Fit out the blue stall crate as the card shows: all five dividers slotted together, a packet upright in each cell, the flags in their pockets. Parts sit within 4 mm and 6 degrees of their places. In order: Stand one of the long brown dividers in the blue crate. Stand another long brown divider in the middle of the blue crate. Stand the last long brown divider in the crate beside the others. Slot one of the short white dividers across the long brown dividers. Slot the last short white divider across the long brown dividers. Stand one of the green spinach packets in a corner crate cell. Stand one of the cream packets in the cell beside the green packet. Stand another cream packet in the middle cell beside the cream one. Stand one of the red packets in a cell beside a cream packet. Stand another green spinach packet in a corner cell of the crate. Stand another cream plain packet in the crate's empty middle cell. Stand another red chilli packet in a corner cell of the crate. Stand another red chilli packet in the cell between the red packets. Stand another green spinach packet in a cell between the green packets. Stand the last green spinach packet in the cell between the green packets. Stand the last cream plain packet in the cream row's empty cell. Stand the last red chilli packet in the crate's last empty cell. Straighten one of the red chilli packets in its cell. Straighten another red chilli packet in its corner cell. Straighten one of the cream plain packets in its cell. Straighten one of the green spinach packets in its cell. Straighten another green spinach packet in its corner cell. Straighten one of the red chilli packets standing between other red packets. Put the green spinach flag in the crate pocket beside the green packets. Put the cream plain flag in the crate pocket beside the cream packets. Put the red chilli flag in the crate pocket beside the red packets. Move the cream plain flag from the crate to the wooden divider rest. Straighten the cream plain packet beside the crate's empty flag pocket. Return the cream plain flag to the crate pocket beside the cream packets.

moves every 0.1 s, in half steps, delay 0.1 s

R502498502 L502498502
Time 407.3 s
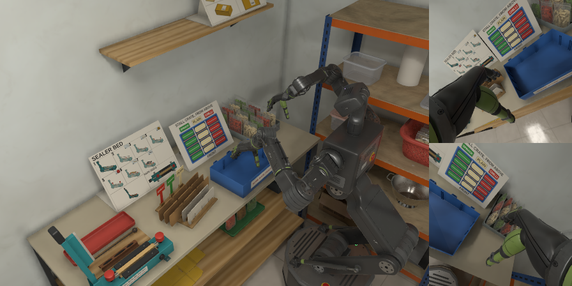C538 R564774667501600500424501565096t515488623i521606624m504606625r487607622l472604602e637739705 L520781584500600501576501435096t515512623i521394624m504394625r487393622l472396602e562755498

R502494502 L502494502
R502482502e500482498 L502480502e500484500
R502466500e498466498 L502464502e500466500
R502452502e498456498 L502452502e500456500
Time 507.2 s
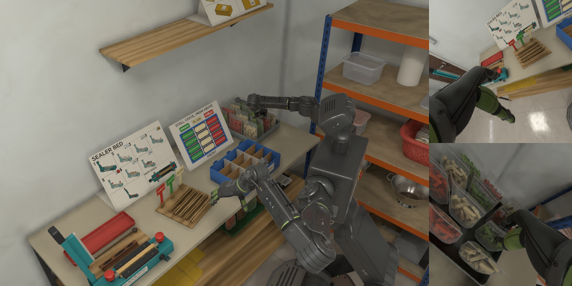C538 R541819716499600499546502589007t515537625i522561626m504558625r490540566l479539559e601762664 L499758492500600501589501454096t515512623i521394624m504394625r487393622l472396602e558732417

Ri499493498
hold
hold
hold
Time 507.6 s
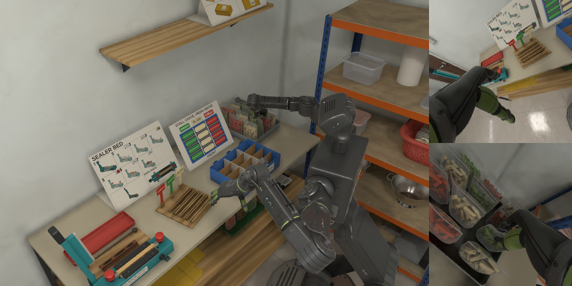C538 R541819716499600499546502589003t514537625i521555625m504555624r490540566l479539559e601762664 L499758492500600501589501454096t515512623i521394624m504394625r487393622l472396602e558732417

hold
R504496499
hold
hold
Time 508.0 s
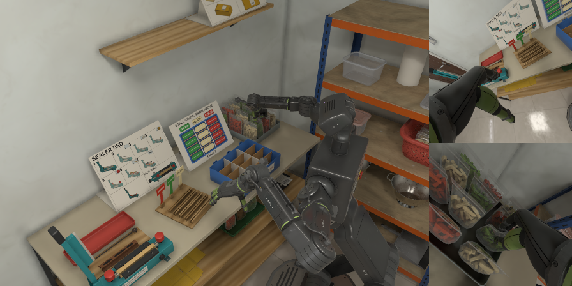C538 R541819716499600499546502589002t514537625i521555625m504555624r490540566l479539559e601762664 L499758492500600501589501454096t515512623i521394624m504394625r487393622l472396602e558732417

hold
R502472500
R502444500e503474504
R502422498e503462504
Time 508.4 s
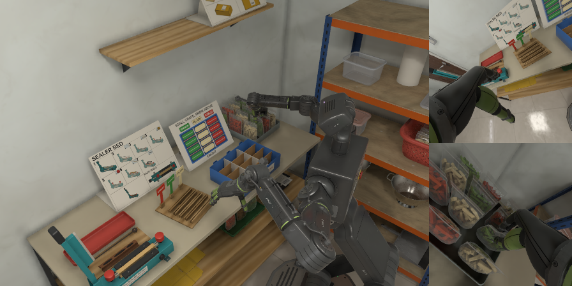C538 R541815716499600499546502589002t514537625i521555625m504555624r490540566l479539559e601761664 L499758492500600501589501454096t515512623i521394624m504394625r487393622l472396602e558732417

R504410497e500462502
R504398497e496460501
R502394498e493452495
R498396488500496500500e495452495 Le498504500
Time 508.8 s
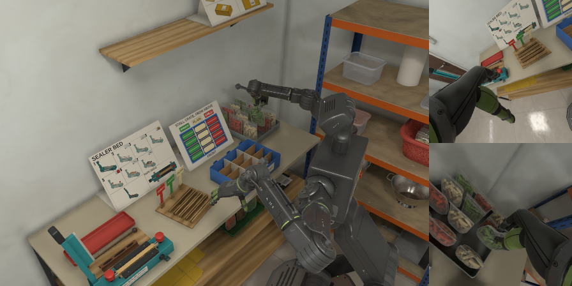C538 R541794716499600499546502589002t514537625i521555625m504555624r490540566l479539559e602753664 L499758492500600501589501454096t515512623i521394624m504394625r487393622l472396602e559732417

R498404472500490500500
R490430443500480500500
R489468420500470498500
R485488409500464500500
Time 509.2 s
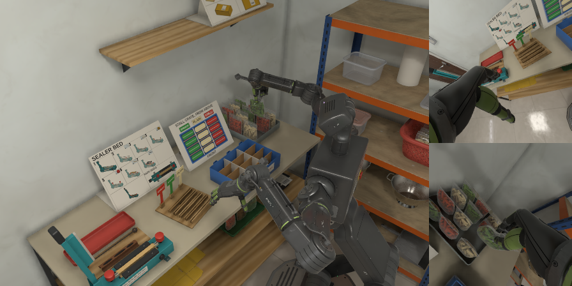C538 R540778707499600499535501594002t514537625i521555625m504555624r490540566l479539559e603744664 L499758492500600501589501454096t515512623i521394624m504394625r487393622l472396602e558732417

R485498407498464500500
R485506407498464500500e517502505
R485510407498464500500e513502503
R485512407498464500500e509504502
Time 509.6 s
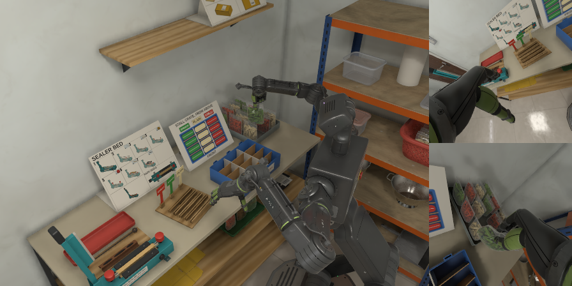C538 R536778686499600499509501600002t514537625i521555625m504555624r490540566l479539559e609745666 L499758492500600501589501454096t515512623i521394624m504394625r487393622l472396602e558732417

R485512409498464498500
R485514409500464498500
R483512408500464500500
R483512408498464500500
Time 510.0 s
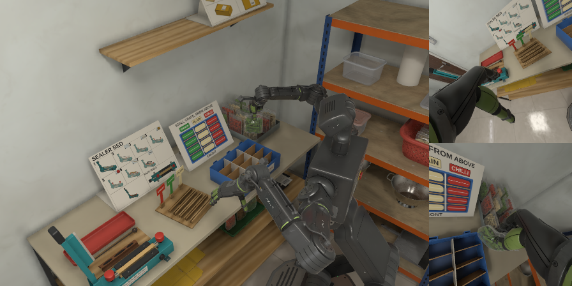C538 R532781666500600499481501598002t514537625i521555625m504555624r490540566l479539559e609746666 L499758492500600501589501454096t515512623i521394624m504394625r487393622l472396602e558732418

R485510407498464500500e483498495
R485512409498464500500
R485510409498464500500
R485510409500464500500
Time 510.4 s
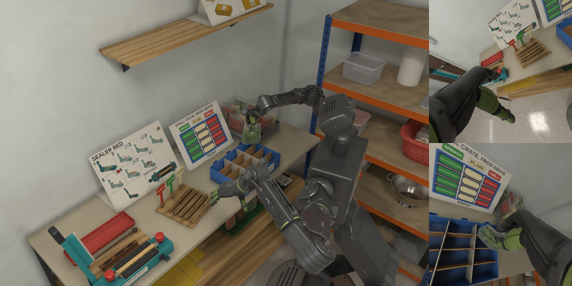C538 R528784646500600499455501589002t514537625i521555625m504555624r490540566l479539559e605747665 L499758492500600501589501454096t515512623i521394624m504394625r487393622l472396602e558732418

R485512409500464500500
R485512409500464500500e462498485
R485510411500464500500e459494482
R485510411498464500500
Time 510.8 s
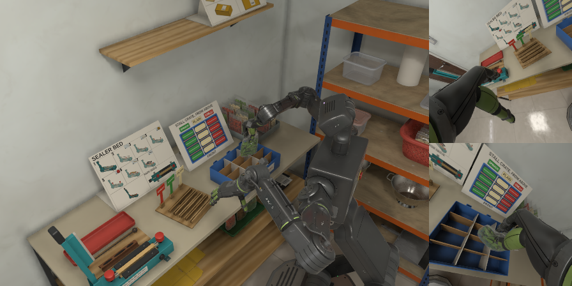C538 R524787626501600499432501574002t514537625i521554625m504555624r490540566l479539559e597747662 L499758492500600501589501454096t515512623i521394624m504394625r487393622l472396602e558732418

R485512411498464500500t501504499
R487510417500468500500
R488510425500470500500
R492512440498476500500
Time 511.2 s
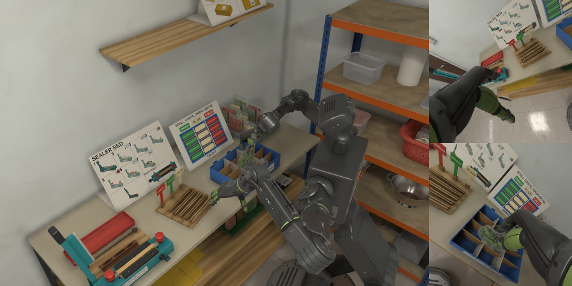C538 R521789606501600500416501554002t514537625i521554625m504555624r490540566l479539559e587748657 L499758492500600501589501454096t515512623i521394624m504394625r487393622l472396602e558732417

R495514456498482500500
R499508478
hold
R502498502
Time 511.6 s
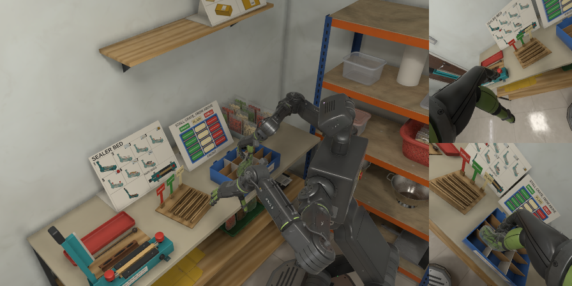C538 R519792598501600499410502544002t515538625i521554625m504555624r490540566l479539559e581750654 L499758492500600501589501454096t515512623i521394624m504394625r487393622l472396602e558732417

hold
hold
R502498500500498500500
hold
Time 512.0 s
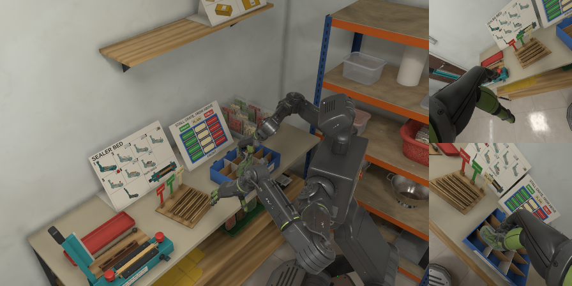C538 R519792598501600499410502544002t515538625i521554625m504555624r490540566l479539559e581750654 L499758492500600501589501453096t515512623i521394624m504394625r487393622l472396602e558732417

R502498502496500499500
R503500504491498496500
R501502504489498494500
R501504504489498494500e509502506
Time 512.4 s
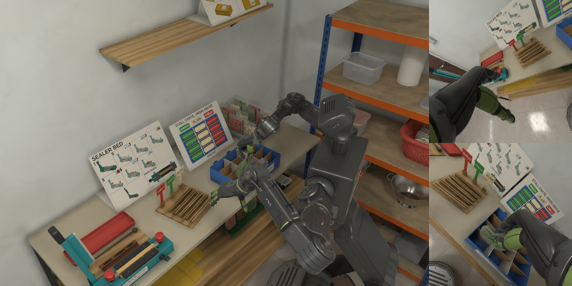C538 R519792598504600495410506543002t515538625i521554625m504555624r490540566l479539559e582751655 L499758492500600501589501454096t515512623i521394624m504394625r487393622l472396602e558732417

R502504502489498494500
R502502502489496494500
R502502502489496494500
R502502502489498496500
